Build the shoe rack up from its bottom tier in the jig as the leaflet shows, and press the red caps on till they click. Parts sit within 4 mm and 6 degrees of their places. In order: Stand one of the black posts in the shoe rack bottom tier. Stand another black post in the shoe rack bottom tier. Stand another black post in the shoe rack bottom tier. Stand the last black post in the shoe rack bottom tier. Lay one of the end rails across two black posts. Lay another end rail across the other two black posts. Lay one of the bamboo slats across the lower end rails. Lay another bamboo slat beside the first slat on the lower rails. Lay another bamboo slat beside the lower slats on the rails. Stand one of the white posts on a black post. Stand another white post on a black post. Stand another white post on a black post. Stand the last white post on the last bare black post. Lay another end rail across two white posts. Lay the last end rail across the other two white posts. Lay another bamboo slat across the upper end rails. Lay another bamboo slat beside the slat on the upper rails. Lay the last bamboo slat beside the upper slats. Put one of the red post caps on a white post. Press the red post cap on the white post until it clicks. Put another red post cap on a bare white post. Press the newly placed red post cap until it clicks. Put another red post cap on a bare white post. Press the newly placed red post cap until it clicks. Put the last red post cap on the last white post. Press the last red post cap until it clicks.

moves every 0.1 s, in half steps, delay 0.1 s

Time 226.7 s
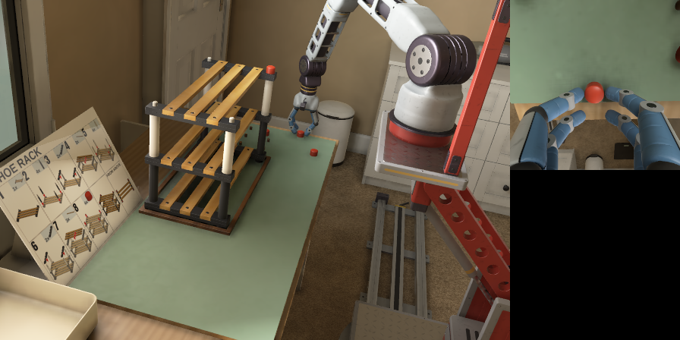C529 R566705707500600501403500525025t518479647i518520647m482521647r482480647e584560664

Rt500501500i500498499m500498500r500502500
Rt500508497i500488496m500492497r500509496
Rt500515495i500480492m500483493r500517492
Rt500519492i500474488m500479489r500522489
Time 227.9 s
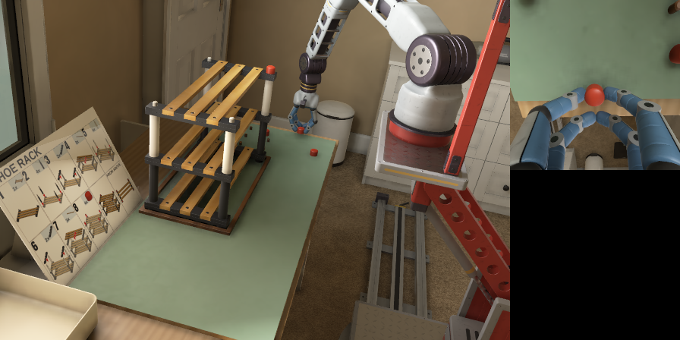C529 R565701707500600502403499525021t518482647i518519647m482508644r482494643e584556663

R441430471
R433428467
R433426467
R432428468
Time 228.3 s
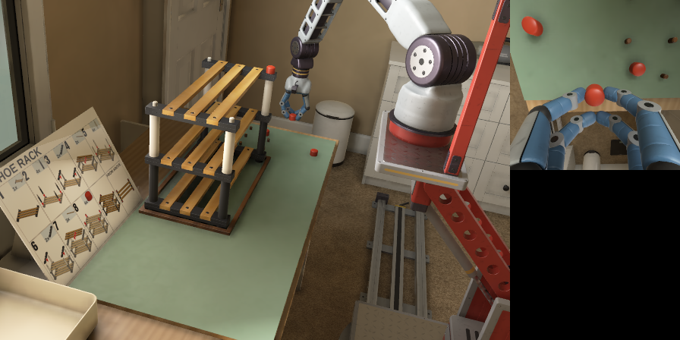C529 R554686701500600502403499525021t518482647i518519647m482508644r482494643e578544655

R432428468
R431430466
R432430465
R432430465
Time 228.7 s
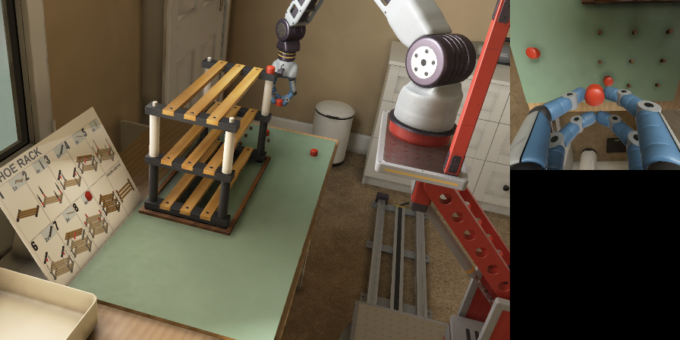C529 R539670694500600502403500525021t518482647i518519647m482508644r482494643e572533645

R431430466
R430430465
R430430465
R430430465
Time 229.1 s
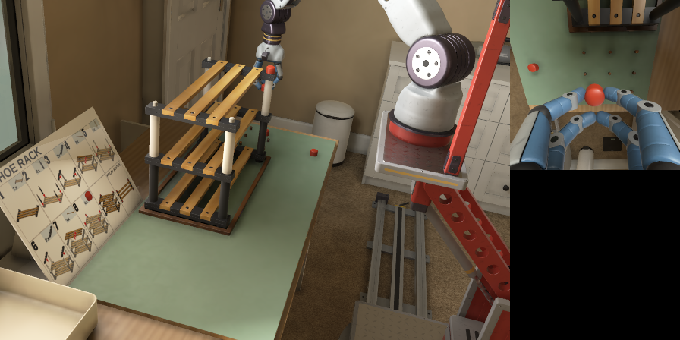C529 R524655686500600502403500525021t518482647i518519647m482508644r482494643e567525635

R430432465
R430432465
R428432463
R428434463
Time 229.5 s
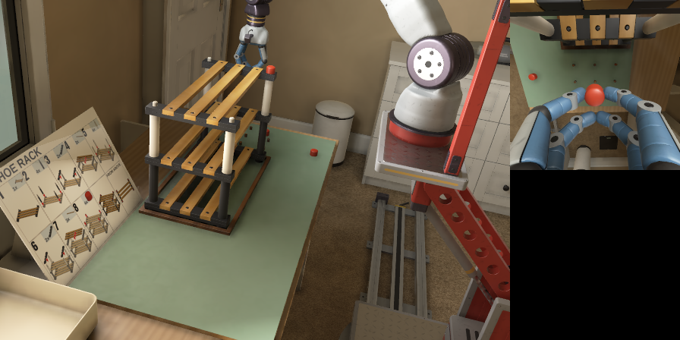C529 R509640678500600502403499525021t518482647i518519647m482508644r482494643e564520626

R427436464
R426438462
R425442461
R431452463
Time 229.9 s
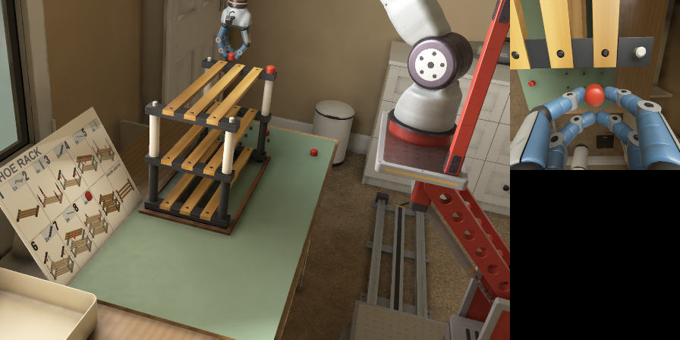C529 R493626670500600502403500525021t518482647i518519647m482508644r482494643e559519618

R439468468
R454492477
R469512485
R486522493
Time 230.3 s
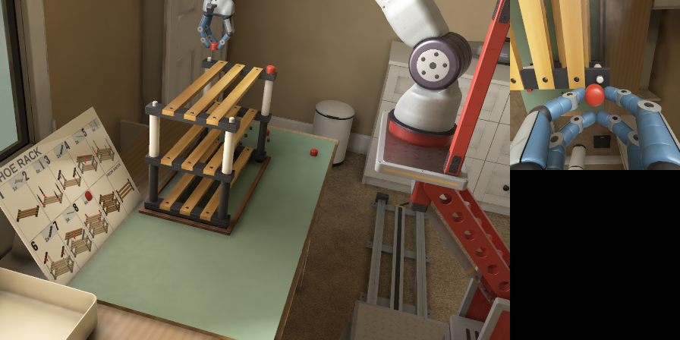C529 R480618663500600502403500525021t518482647i518519647m482508644r482494643e554521614

R495522496
R500514500
R500506500
hold
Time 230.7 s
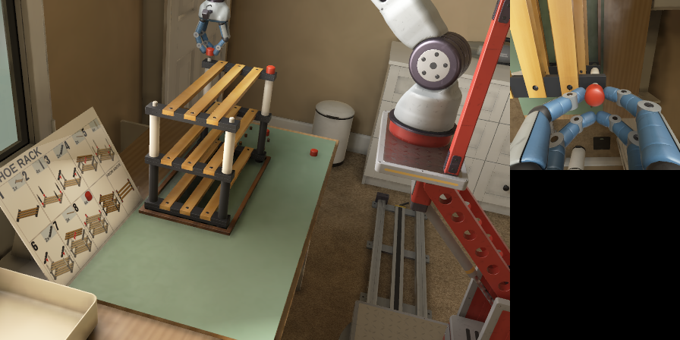C529 R478623662500600501403500525021t518482647i518519647m482508644r482494643e552524615

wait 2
R499504498
R498508497503500501500
R500512496
R502510499501500502500
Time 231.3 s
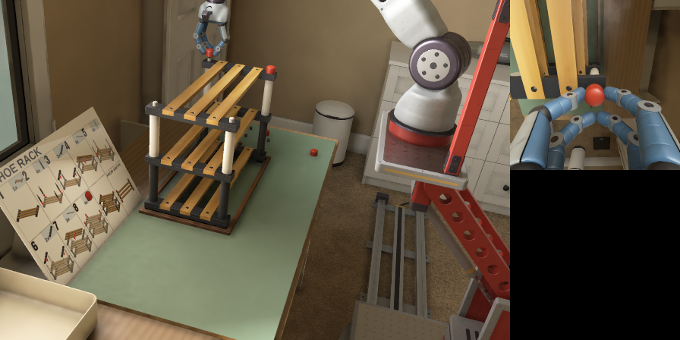C529 R478624662500600502403499525021t518482647i518519647m482508644r482494643e551524614

R501510502
R500508500t500510496i500488496
R500508500
R500508500
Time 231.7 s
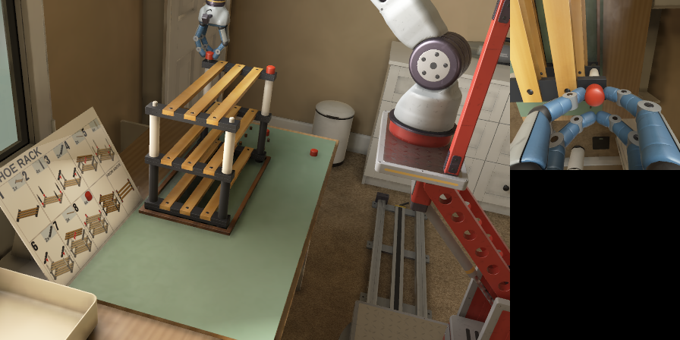C529 R478626662499600503403498525021t518482647i518519647m482508644r482494643e551524614

R500510500
R500508500
R500504500
R500504500t500511496i500484495m500496498r500504498
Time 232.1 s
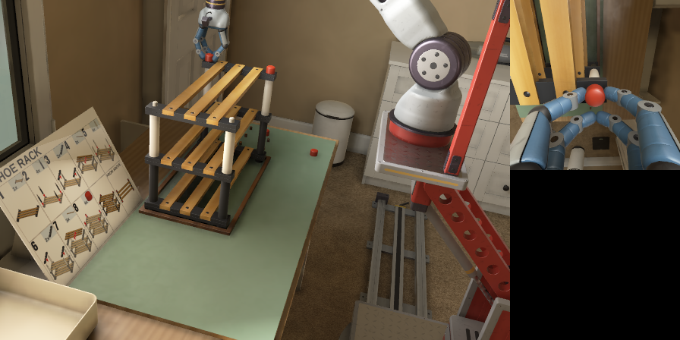C529 R478627662499600503403498525021t518483646i518519647m482508644r482494643e551524615

Rt500512495i500482494m500494497r500506497
Rt500514495i500479493m500491496r500508496
Rt500511496i500483495m500493497r500507497
R500502500t500504499i500494499m500498499r500502499
Rt500499500i500501500m500501500r500499500
R500500500m500501500
Rt500499499i500501499m500501500r500499500
R500498500t500499500i500501500m500502500r500499500
R500494500t500497500i500503500m500503500r500497500
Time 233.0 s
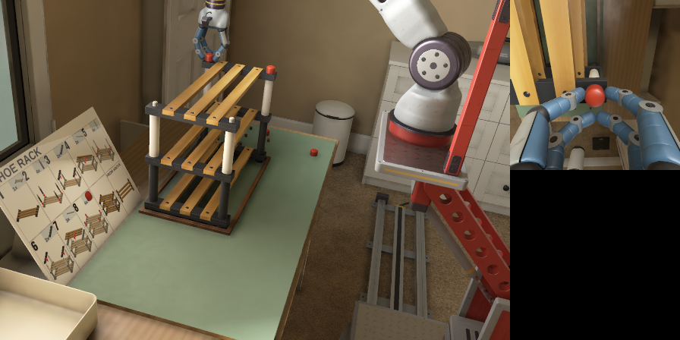C529 R478627662499600502403498525025t518480646i518521647m482509643r482493643e551525615

R501486502499500498500t500497500i500503500m500504500r500496500
R500480504498500497500m500506501r500493501
R500476504t500500501i500500499m500508502r500490503
R501476502t500501500i500497500m500504503r500495503
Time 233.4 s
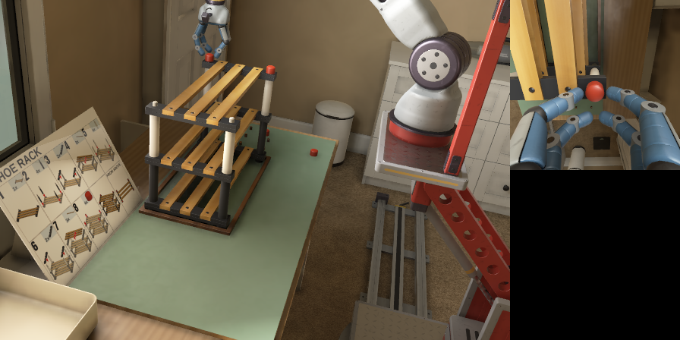C529 R478624662500600502403500525030t518477646i518524647m482514644r482488644e551524615

R500480500t500505500i500495500m500500502r500500502
R500490500t500506500
R499494498t500505500i500495500m500496500r500504500
R500496500t500505500i500495500m500496500r500504500
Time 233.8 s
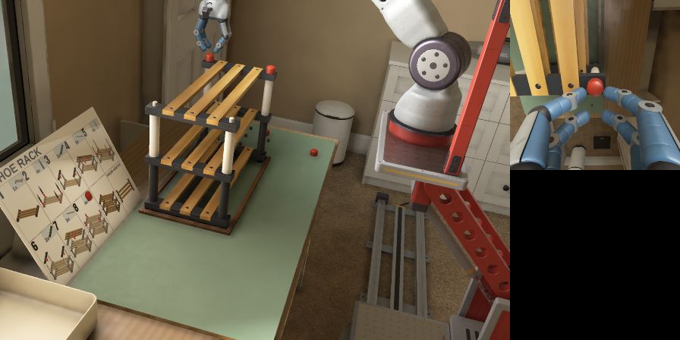C529 R478621662500600502403500525021t518483647i518519647m482516646r482485646e552523614

Rt500505500i500495500m500496500r500504500
R500502500t500505500i500495500m500496500r500504500
R500504500t500505500i500495500m500496500r500504500
R500506500t500505500i500495500m500496500r500504500
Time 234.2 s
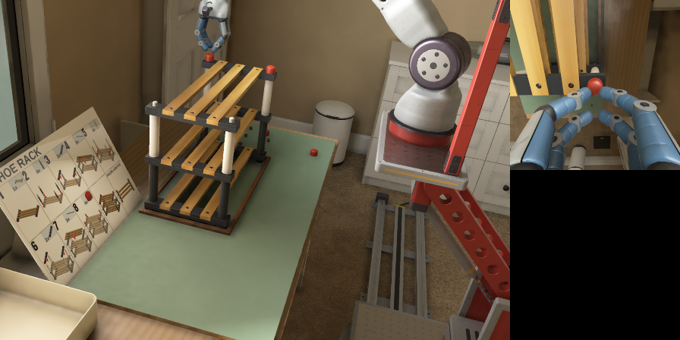C529 R478620662500600502403500525009t518489647i518513647m482511646r482490646e552523614

R500506500t500505500i500495500m500495500r500504500
R500506500t500505500i500495500m500495500r500504500
R500506500i500495500
R500506500t500508496i500488495m500488495r500512495
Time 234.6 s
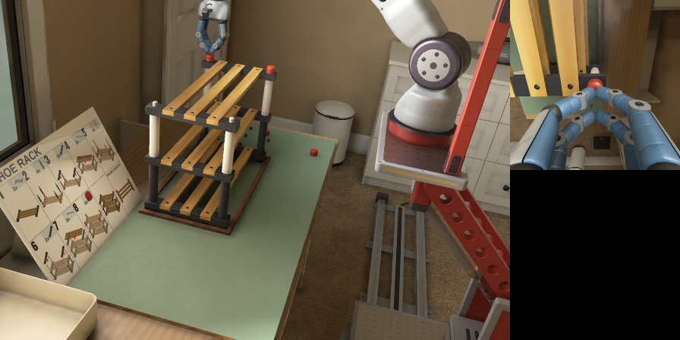C529 R478622662500600502403500525000t518494647i518508647m482507647r482493647e552523614

R500510500t500512494i500482491m500482491r500518491
R500514500t500505498i500493497m500493497r500507497
R502518499t500509496i500487494m500487494r500513494
R502522499t500520489i500471483m500471482r500529482
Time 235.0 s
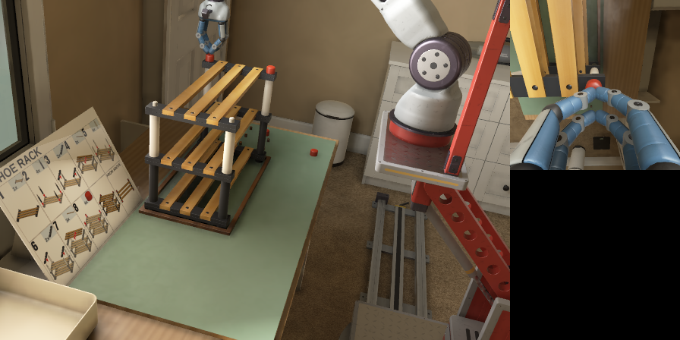C529 R478622662500600501403499525000t518496646i518507646m482506647r482494647e552524615

R502528499t500530479i500458468m500458467r500542467
R502532499t500530478i500457466m500458465r500542465
R502534499t500529479i500458467r500542466
R502538499t500529480i500458468m500458466
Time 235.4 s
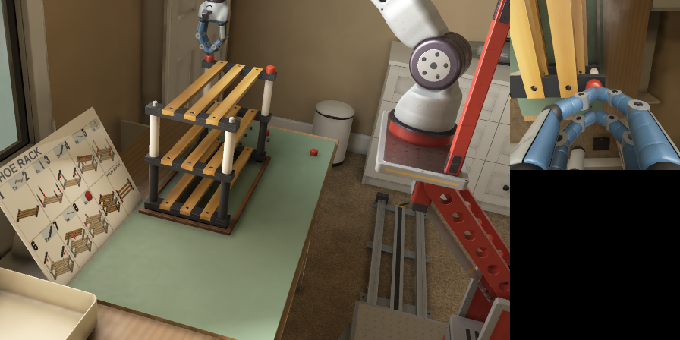C529 R478623662499600501403499525000t518498645i518506645m482505646r482496646e551524615

hold
R503538498
hold
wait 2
R503518498
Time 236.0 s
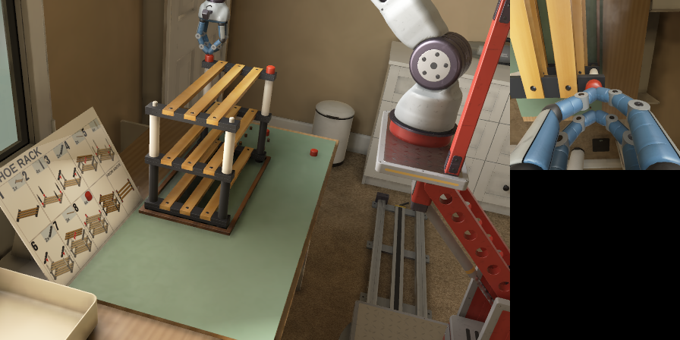C529 R478623662499600500403499525000t518498645i518506645m482505646r482496646e551524615

R503500498
R502488499
R502480499502500499500t500528480i500459469m500459467r500541467
R504474507t500518488i500470480m500470479r500529479
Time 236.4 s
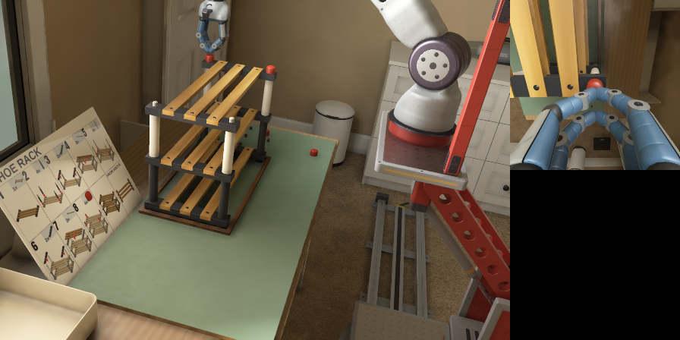C529 R478621662500600501403500525000t518497645i518506646m482505646r482496646e552524615

R511478517t500496498i500496496m500497495r500503495
R525502531t500480501i500516501m500518500r500482500
R535532544t500480502i500519502m500520501r500480501
R545558554
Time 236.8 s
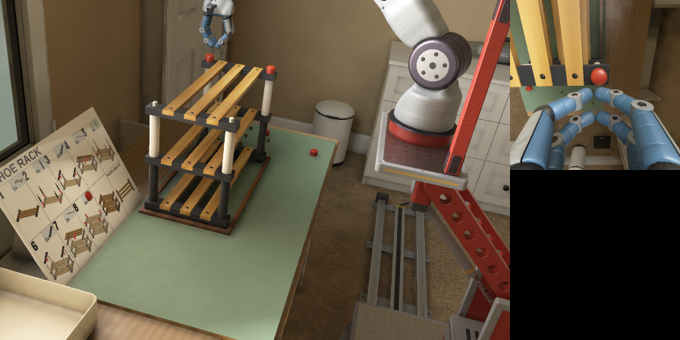C529 R482620667500600501403500525012t518485645i518512645m482513645r482488645e554522616

R549572557
R553580556
R554580553
R556582550
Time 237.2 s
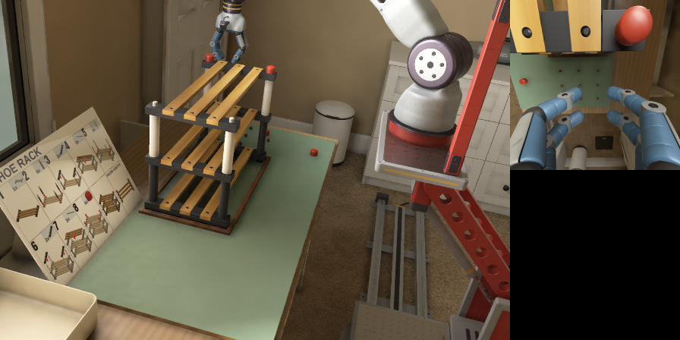C529 R493635679500600501403500525033t518475647i518524647m482525647r482475646e556527624

R555582548
R557584544
R559584543
R559584540500502500500
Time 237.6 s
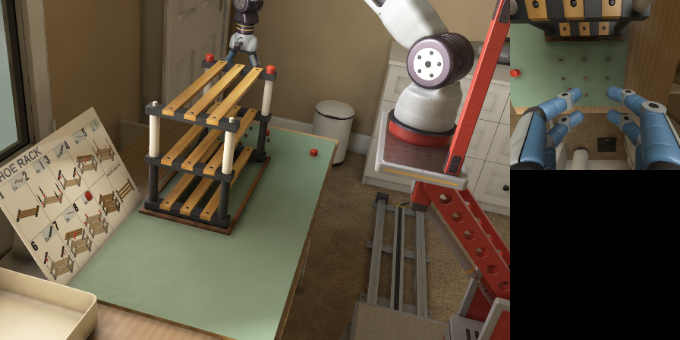C529 R505653689500600501403500525033t518475647i518524647m482525647r482475646e558534633

R561586535
R563586531
R564584530
R565584527
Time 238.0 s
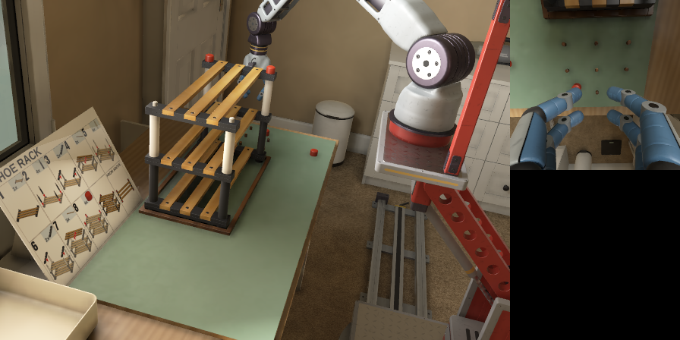C529 R518672697500600500403500525033t518475647i518524647m482525647r482475646e561543643

R564584525
R555580522
R544570517
R525552510
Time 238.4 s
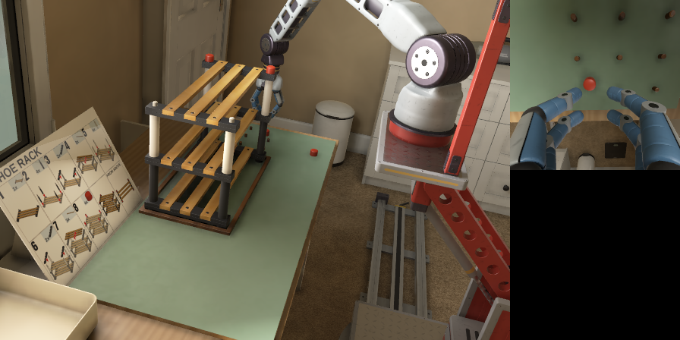C529 R531689702500600500403500525033t518475647i518524647m482525647r482475646e565553651

R509534503
R500516500
hold
hold
